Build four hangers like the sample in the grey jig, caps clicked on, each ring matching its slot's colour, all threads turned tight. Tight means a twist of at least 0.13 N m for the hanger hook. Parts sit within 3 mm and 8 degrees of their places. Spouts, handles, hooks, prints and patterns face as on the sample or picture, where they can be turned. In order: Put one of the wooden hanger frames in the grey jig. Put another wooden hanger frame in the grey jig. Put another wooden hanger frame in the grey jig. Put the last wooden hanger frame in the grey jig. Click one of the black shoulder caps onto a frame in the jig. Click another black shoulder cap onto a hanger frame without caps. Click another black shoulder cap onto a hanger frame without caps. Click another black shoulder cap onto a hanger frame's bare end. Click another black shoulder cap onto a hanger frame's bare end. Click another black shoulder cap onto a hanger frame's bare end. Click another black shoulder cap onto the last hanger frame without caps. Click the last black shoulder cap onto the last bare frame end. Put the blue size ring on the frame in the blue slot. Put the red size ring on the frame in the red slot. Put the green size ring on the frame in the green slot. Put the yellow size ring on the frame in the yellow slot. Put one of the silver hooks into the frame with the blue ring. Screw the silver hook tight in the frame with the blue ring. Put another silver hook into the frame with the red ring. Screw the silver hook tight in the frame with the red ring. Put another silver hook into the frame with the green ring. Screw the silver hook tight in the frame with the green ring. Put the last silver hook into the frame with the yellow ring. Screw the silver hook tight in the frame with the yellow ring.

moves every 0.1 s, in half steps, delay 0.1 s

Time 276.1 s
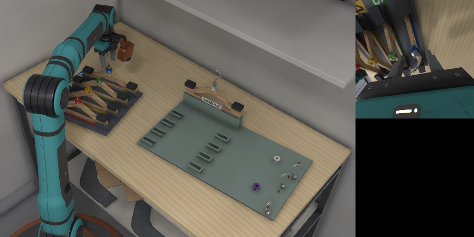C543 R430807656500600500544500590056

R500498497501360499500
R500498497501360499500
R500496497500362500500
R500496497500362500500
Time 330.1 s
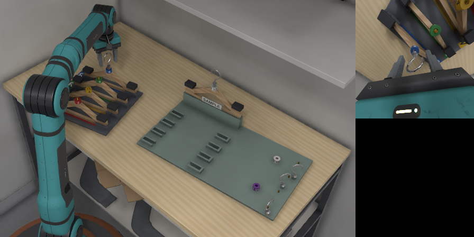C543 R430807656500600500408500461055

R500498497500640500500
R500498497500640500500
R500498497501638499500
R501498499501638499500
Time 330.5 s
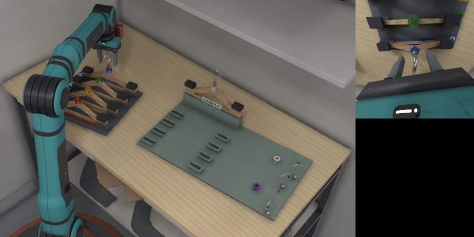C543 R430807656500600500408500538055

R499496499500638500500
R499496499500638500500
R500498497500638500500
R500498497500638500500
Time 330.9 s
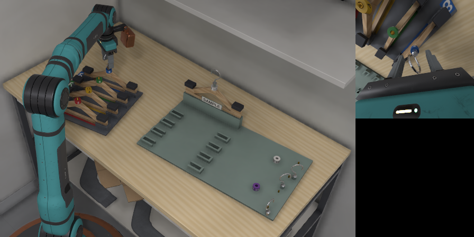C543 R430807656500600500462500592055

R501498499500640500500
R501496499500640500500
R501498499500640500500
R500498497500638500500
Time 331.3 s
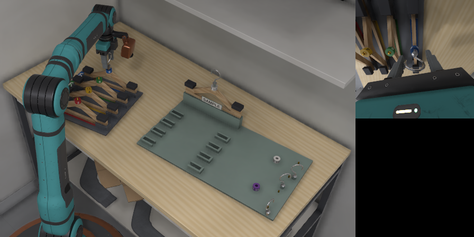C543 R430807656500600500539500592055

R500498497500638500500
R499496499500638500500
R500496497500632500500
R500498497500594500500
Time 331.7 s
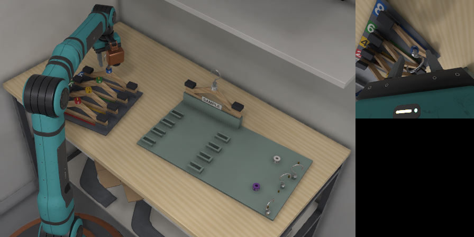C543 R430807656500600500593500537055

R500498497500552500500
hold
R501498499501506501460
R501498499501500501460
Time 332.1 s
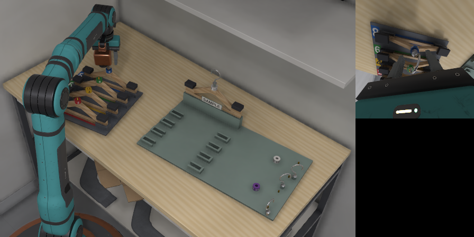C543 R430807656501600500600499496055

R500498497500500500460
R500496497500500500466
hold
hold
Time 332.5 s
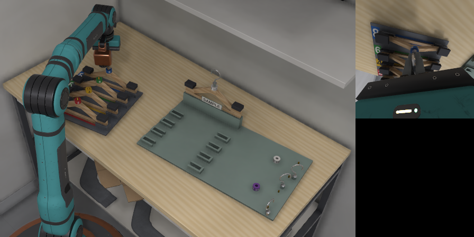C543 R430807656500600500600500496004

hold
hold
R500498497500456500500
R499500499500412500500
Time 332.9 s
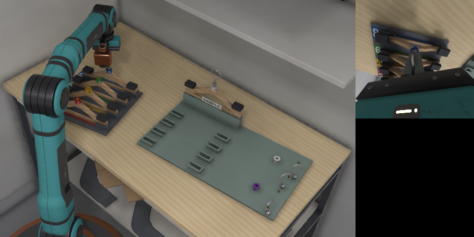C543 R430807656500600500600500496003

R499500499500378500500
R500500497500368500500
R500500497500364500500
R500500497500364500500
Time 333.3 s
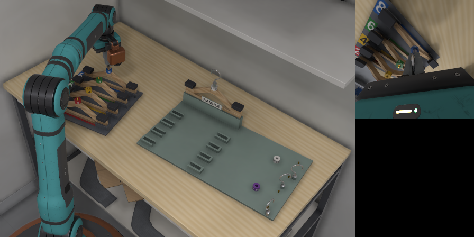C543 R430807656500600500581500558003

R500500497500364500500
R500500497500362500500
R500500497500362500500
R500500497500362500500
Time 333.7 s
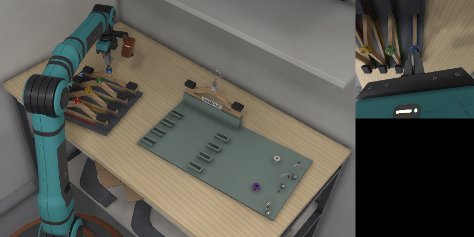C543 R430807656500600500517500599003

R500500497500362500500
R500500497500362500500
R500500497500364500500
R500500497500364500500
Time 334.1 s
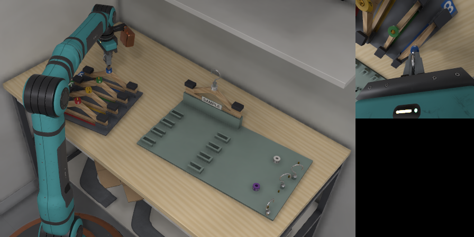C543 R430807656500600500442500582003

R499500499500362500500
R499500499500362500500
R499500499500362500500
R500500497500362500500
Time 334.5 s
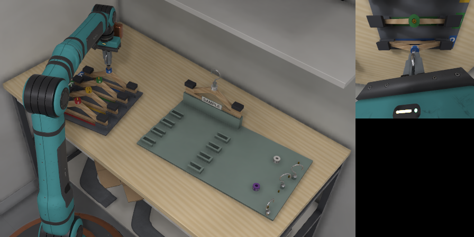C543 R430807656500600500401500517003

R500500497500362500500
R500500497500364500500
R501500499500364500500
R501500499500362500500
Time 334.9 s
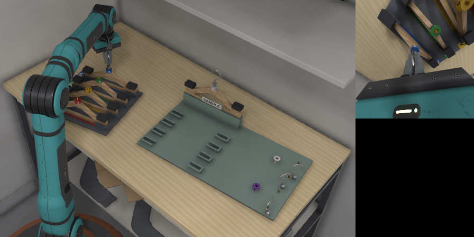C543 R430807656500600500418500443003

R501500499500362500500
R500500497500370500500
R500500497500406500500
hold
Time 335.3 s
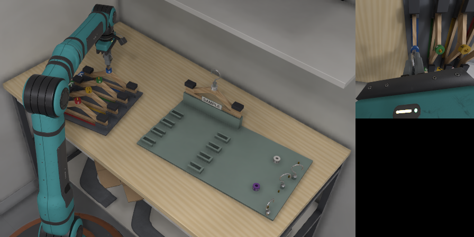C543 R430807656500600500480500402003

R499500499500480500500
hold
hold
hold
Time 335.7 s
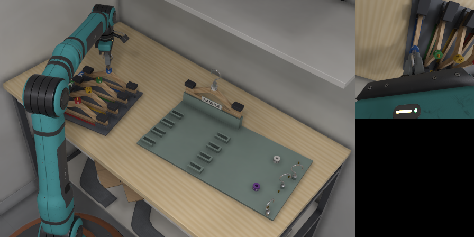C543 R430807656500600500495500400003

R500500497500456500500
R500500497500410500500
R500500497500374500500
R501500499500362500500
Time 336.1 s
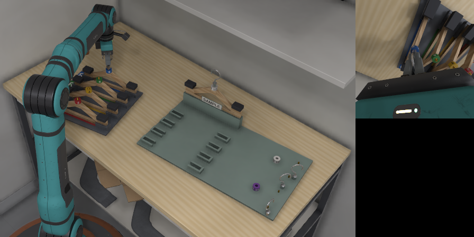C543 R430807656500600500524500403003

R501500499500358500500
R501500499500364500540
R500500497500402500540
R500498497500444500540
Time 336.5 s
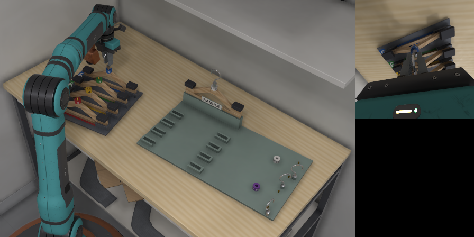C543 R430807656500600500585500448025

R500496497501478499521
hold
hold
hold
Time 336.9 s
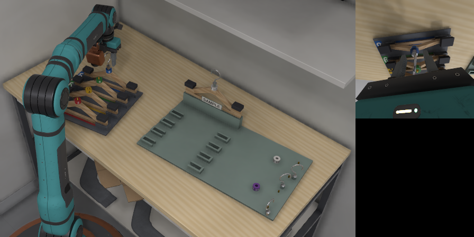C543 R430807656500600500593500462043

hold
R500498497500508500500
R500496497500544500500
R499496499500586500500
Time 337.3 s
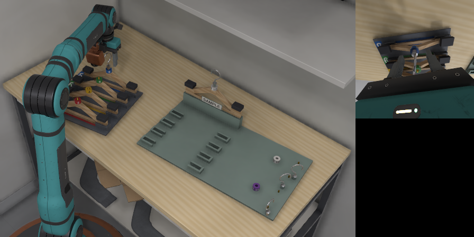C543 R430807656500600500592500460056

R499496499500618500500
R500496497500632500500
R500496497500636500500
R500496497501638501500
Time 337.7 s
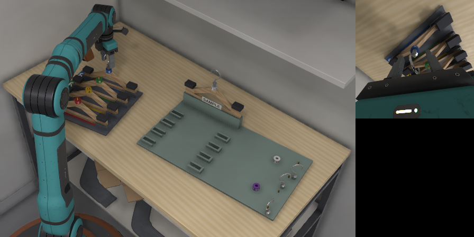C543 R430807656501600500549500413056

R500498497501638501500
R501498499501638501500
R501498499500638500500
R500498497500638500500
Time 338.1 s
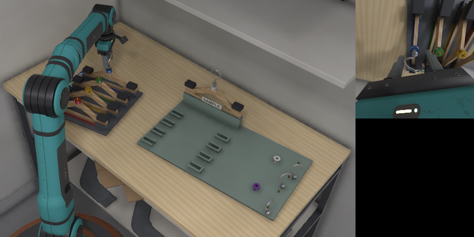C543 R430807656500600500473500404056

R500498497500638500500
R500496497501636499500
R500496497501636499500
R500496497501638499500
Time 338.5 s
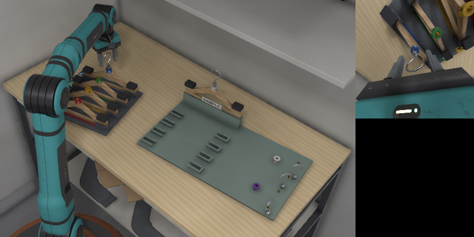C543 R430807656500600500413500451056

R500498497501638501500
R500498497501630501500
R500498497500594500500
R500498497500552500500
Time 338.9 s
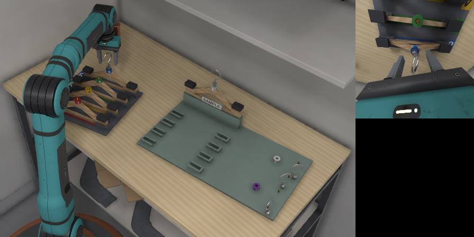C543 R430807656500600500403500524056

hold
R500498497501506499460
R500496497501500499460
R499496499500500500460
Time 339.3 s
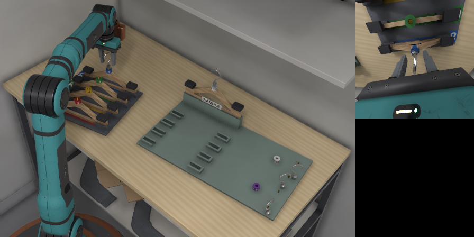C543 R430807656500600500408500538031

R500496500500500500480
hold
hold
R500498497
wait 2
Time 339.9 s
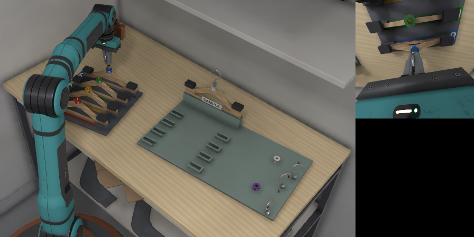C543 R430807656500600500408500538003

R500498497500480500500
R500500497500464500500
R500500497500464500500
hold
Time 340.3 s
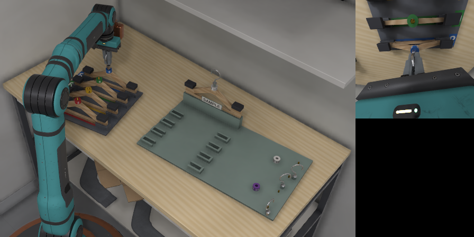C543 R430807656500600500404500527003

hold
hold
hold
R500486497
R500470497
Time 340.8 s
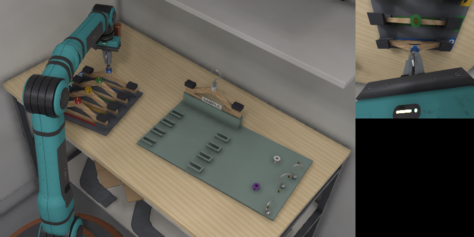C543 R430807656500600500402500521003

R500456497
R500454497500504500500
R501466499500518500500
R501480499500532500500
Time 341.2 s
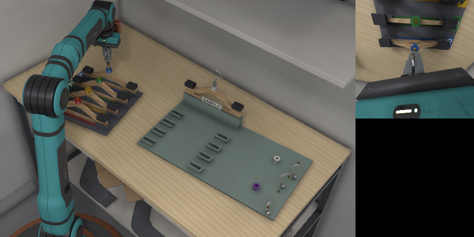C543 R430802656500600500402500522003

R500490497500530500500
hold
hold
hold
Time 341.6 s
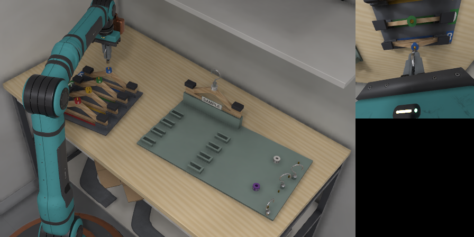C543 R430799656500600500407500536003

hold
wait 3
R500510497
R500520497
R500530497
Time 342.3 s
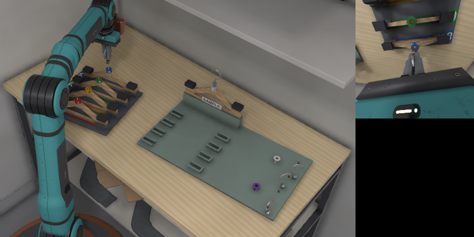C543 R430800656500600500407500537003

R500530497
R500526497
R501520499
R501514499
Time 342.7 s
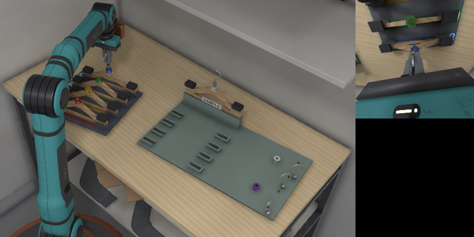C543 R430805656500600500407500537003

R500510497
R500506497
hold
hold
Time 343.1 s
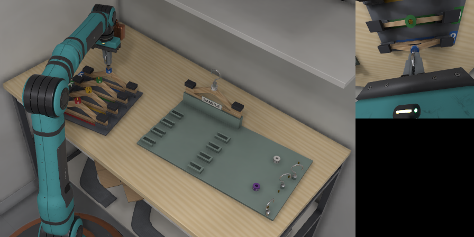C543 R430807656500600500407500537003

R500504497500544500500
R500502497500590500500
R500502497500624500500
R500500497500638500500
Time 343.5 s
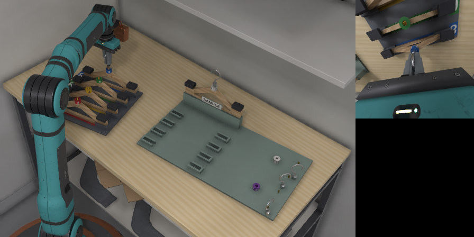C543 R430807656500600500421500561003

R501500499500640500500
R501500499500642500500
R501500499500642500500
R500500497500642500500
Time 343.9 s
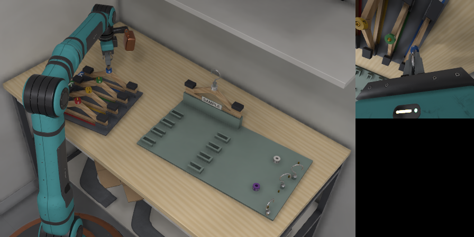C543 R430807656500600500488500599003

R500500497501642501500
R500500497501642501500
R501500499501642501500
R500500500501642501500
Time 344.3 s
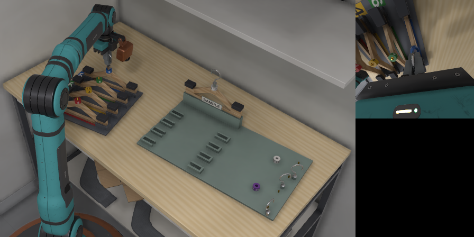C543 R430807656500600500563499578003

R501500499500642503500
R501500499501636501540
R501500499500598500540
R500500497500554500540
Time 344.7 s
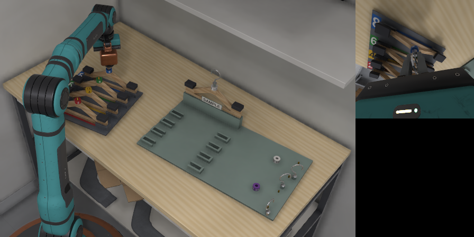C543 R430807656500600500599500511025

R499498499500520500520
hold
hold
R500496497501494501500
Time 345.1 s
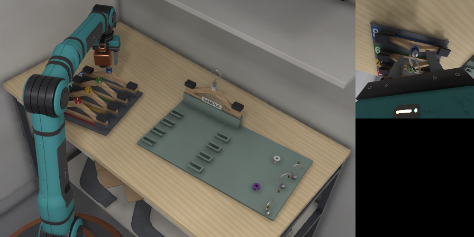C543 R430807656500600500600500496056

R500496497500456500500
R502496496500414500500
R500496497500380500500
R500496497500368500500
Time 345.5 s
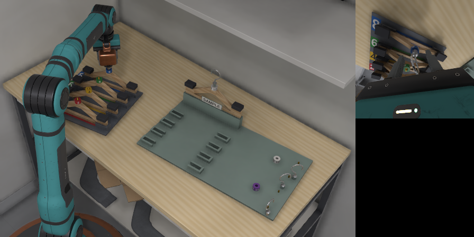C543 R430807656500600500597500524056

R500496497500364500500
R500496497500362500500
R500496497500360500500
R500498497501360499500
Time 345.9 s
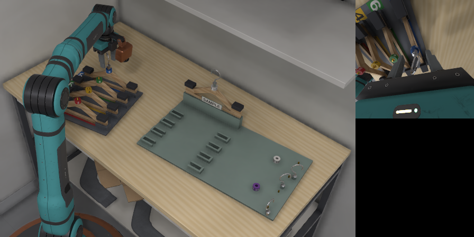C543 R430807656500600500552500585056

R500498497501362499500
R500498497501362499500
R500496497500362500500
R500498497500362500500
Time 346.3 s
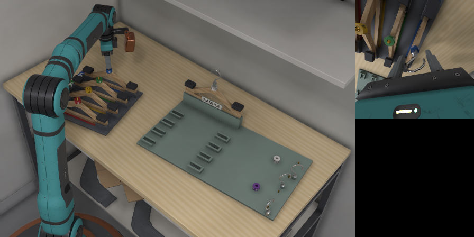C543 R430807656500600500476500597056

R501498499500362500500
R501498499500362500500
R500496497500360500500
R500496497500360500500
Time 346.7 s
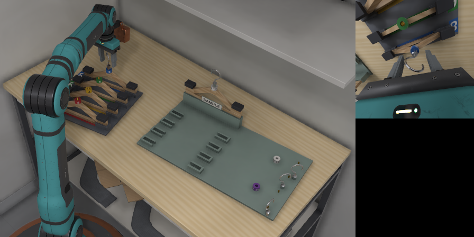C543 R430807656500600500414500552056

R500496497500360500500
R500498497500362500500
R500498497501362501500
R500498497501362501500
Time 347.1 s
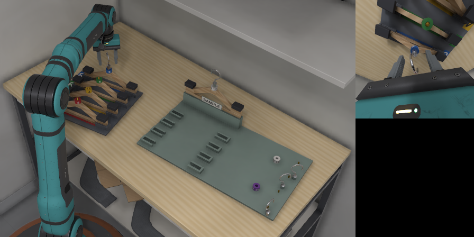C543 R430807656500600500403500475056

R501498499500362500500
R501498499500362500500
R500498500500362500500
R500496497500362500500
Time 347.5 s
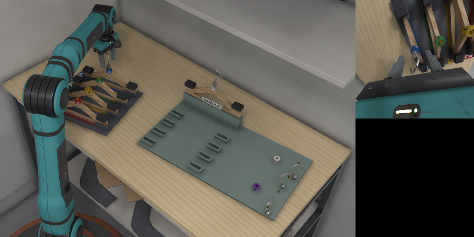C543 R430807656500600500450500414056

R500496497500360500500
R500496497500360500500
R500498497500362500500
R500498497500362500500
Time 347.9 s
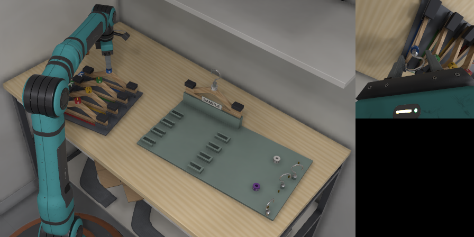C543 R430807656500600501526501404056

R500498497499362499500
R500498497499368499500
R500498500500404500500
hold
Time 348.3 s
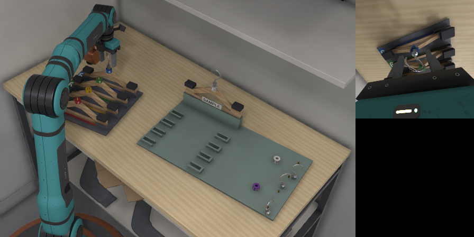C543 R430807656500600500586500449056

hold
R500496497500496500460
R500496497500500500460
R500498497500500500460
